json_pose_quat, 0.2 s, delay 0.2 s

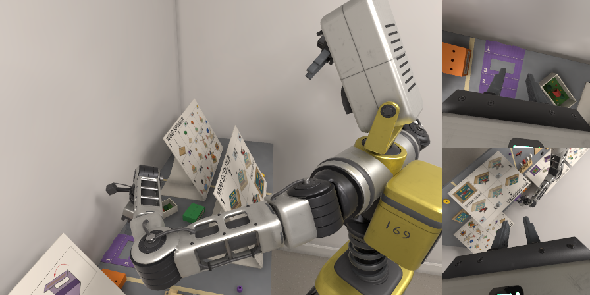R 310 -99 518, 15 71 -69, -45 67 59, 30. L 499 429 77, 25 22 -94, 64 -77 0, 44. Base. Camera -128 605 710, 66 -56 -50, -63 -77 3
{"right": {"position": [0.310, -0.099, 0.518], "rotation": [0.160, -0.189, 0.899, 0.362], "gripper": 0.030}, "left": {"position": [0.499, 0.429, 0.077], "rotation": [0.060, -0.926, -0.337, -0.159], "gripper": 0.044}, "base": [0.000, 0.000, 0.000]}

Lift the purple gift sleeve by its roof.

{"left": {"position": [0.500, 0.431, 0.061], "rotation": [0.060, -0.923, -0.345, -0.163]}}
